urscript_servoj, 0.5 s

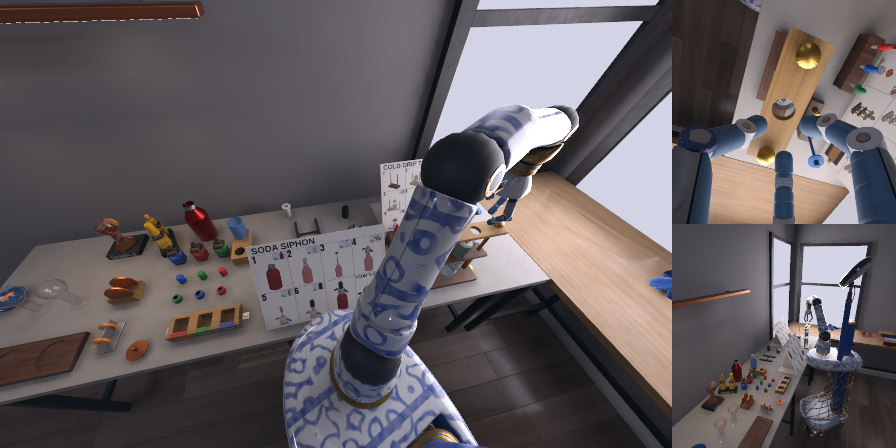R joints 61 26 -27 78 12 78 -58, 156 -488 336, 1 -1 -100, 87 -49 1, 35, tips 0 -26 147, 21 13 147, -22 13 147. Torso joints 587. Base. Camera 7 109 789, 56 -35 -75, -53 -85 0
servoj([1.0573, 0.4548, -0.4733, 1.3602, 0.2149, 1.3680, -1.0155])
rq_move(193)
set_thumb([0.000, -0.026, 0.147])
set_index([0.021, 0.013, 0.147])
set_middle([-0.022, 0.013, 0.147])
set_torso([0.587])
set_base([0.000, 0.000, 0.0000])

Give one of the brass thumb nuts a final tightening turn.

servoj([0.9463, 0.2920, -0.4167, 1.7098, 0.1230, 1.1596, -1.1537])
set_index([0.022, 0.013, 0.147])
set_base([0.000, 0.000, -0.0005])
